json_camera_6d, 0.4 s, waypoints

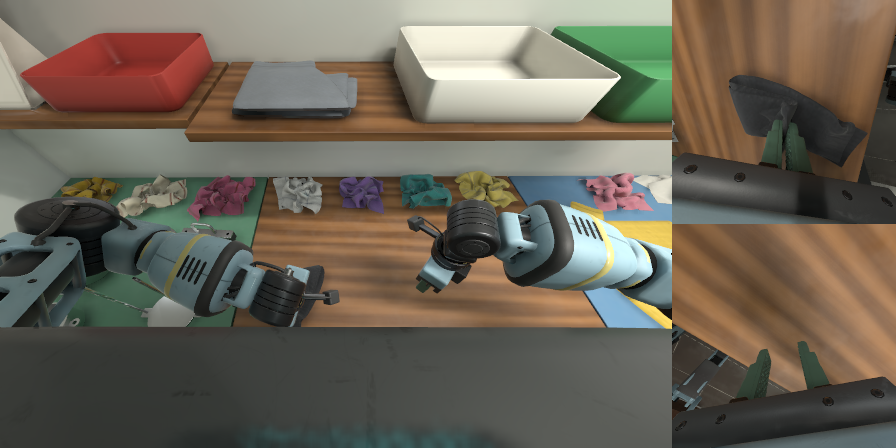R 209 129 519, -1 58 81, 64 -62 45, 36. L -94 171 554, -2 27 96, -27 93 -26, 6. Base. Head 0 54. Camera 1362, 0 -58 -81
{"right": {"position": [0.209, 0.129, 0.519], "rotation": [-0.767, -0.525, 0.369, 0.642, -0.621, 0.450], "gripper": 0.036}, "left": {"position": [-0.094, 0.171, 0.554], "rotation": [0.964, 0.261, -0.057, -0.267, 0.928, -0.262], "gripper": 0.006}, "base": [0.000, 0.000, 0.000], "head": [0.002, 0.949]}

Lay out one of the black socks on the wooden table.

{"right": {"position": [0.210, 0.129, 0.518], "rotation": [-0.767, -0.525, 0.369, 0.642, -0.621, 0.450], "gripper": 0.036}, "left": {"position": [-0.094, 0.170, 0.554], "rotation": [0.964, 0.261, -0.059, -0.267, 0.925, -0.269], "gripper": 0.018}, "base": [0.000, 0.000, 0.000], "head": [0.001, 0.948]}
